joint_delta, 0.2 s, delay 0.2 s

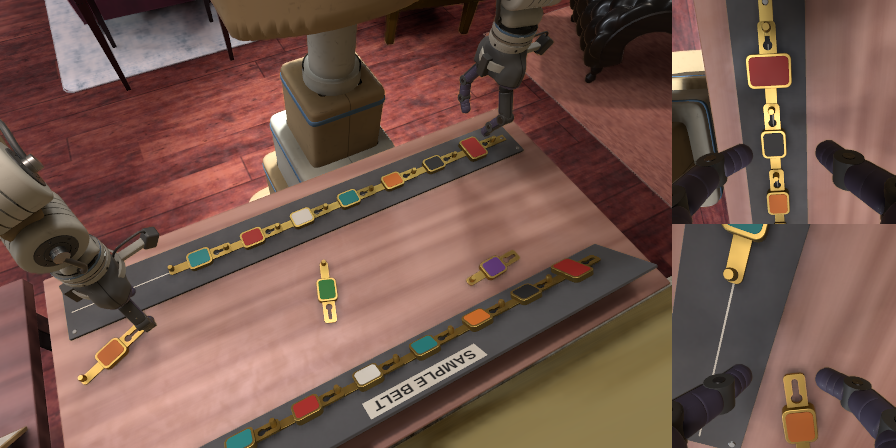R joints 76 67 -97 86 -70 -4 94, 337 -496 53, -1 0 -100, 97 25 -1, 44, tips 0 -30 146, 0 30 147. L joints 99 15 -109 120 -71 -1 12, 297 142 135, 0 0 -100, 100 -1 0, 43, tips 0 30 146, 0 -30 146. Torso joints 539. Base. Camera 653 -320 644, -45 23 -86, 44 90 1

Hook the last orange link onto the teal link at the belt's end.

R514432467241517586235501i500500500 L500501500501500500501499t500500500i500500500 B500500500
